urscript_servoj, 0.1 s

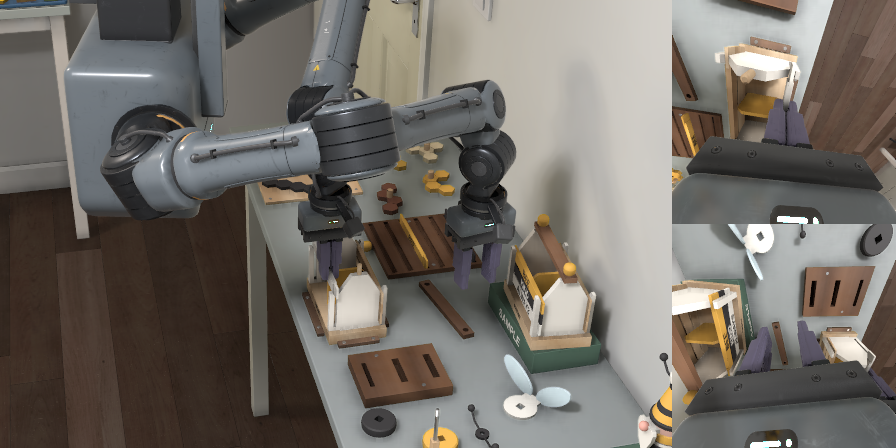R joints 117 27 -118 95 -73 23 41, 521 -167 172, 0 0 -100, -91 -41 0, 38. L joints 124 -8 -114 117 -49 18 -40, 293 -72 111, 0 -1 -100, -96 -27 0, 6. Torso joints 522. Base. Camera 309 -1598 1165, 0 85 -53, 100 2 2
servoj([2.0462, 0.4688, -2.0580, 1.6567, -1.2796, 0.3985, 0.7149]) # right
rq_move(151) # right
servoj([2.1632, -0.1423, -1.9935, 2.0387, -0.8604, 0.3075, -0.7047]) # left
rq_move(238) # left
set_torso([0.522])
set_base([0.000, 0.000, 0.0000])

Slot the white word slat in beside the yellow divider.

servoj([2.1309, -0.1600, -2.0197, 2.0298, -0.8519, 0.2715, -0.7072]) # left
rq_move(255) # left
